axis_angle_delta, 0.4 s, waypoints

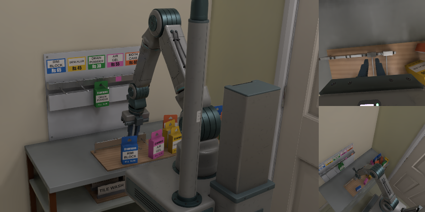R 532 -36 71, 21 -2 -98, -9 -100 0, 20. Base. Camera -882 835 818, 76 -54 -34, -57 -82 3

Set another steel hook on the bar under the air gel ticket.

position: 0.1 -0.1 -3.1; rotation: 0.40 0.45 0.80 0.1
